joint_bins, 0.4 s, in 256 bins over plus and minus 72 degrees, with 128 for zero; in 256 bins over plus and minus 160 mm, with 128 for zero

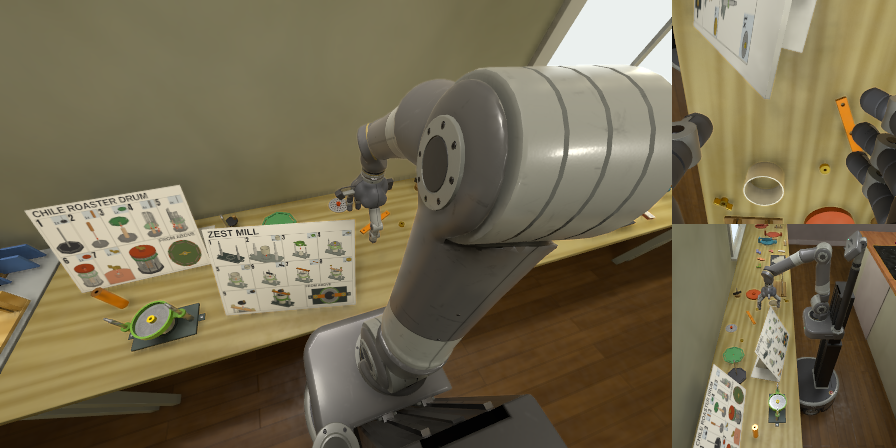R joints -4 0 -17 125 -17 65 -30, 432 -85 263, -1 0 -100, 100 -1 -1, 117, tips 0 -72 176, 30 69 178, 0 69 178, -30 69 178. Torso joints 859. Base. Head -16 52. Camera 12 136 824, 60 -17 -78, -28 -96 0

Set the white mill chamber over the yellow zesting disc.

141 140 118 128 138 114 105 196 128 128 128 128 128 128 128 128 128 128 128 128 128 128 128 128 128 128
